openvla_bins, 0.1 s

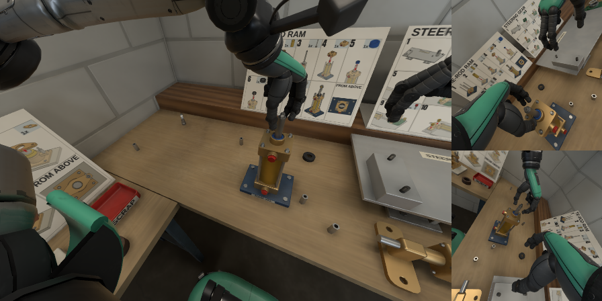R 323 -43 232, 7 70 71, -73 -45 52, 81, tips 15 -2 124, 24 92 125, 6 96 125, -10 40 66, -22 39 60. L 116 -67 315, 11 74 67, -77 49 -42, 36, tips 15 -21 125, 23 -72 125, 6 -73 126, -10 -41 66, -22 -39 60. Base. Head 24 36. Camera 1257, -7 -70 -71

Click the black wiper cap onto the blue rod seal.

126 129 148 128 127 127 165 128 131 128 128 129 128 128 125 128 128 128 128 128 128 128 123 120 122 129 132 132 106 128 128 128 128 128 128 128 128 128 128 128 128 128 128 128 128 128 128 128 128
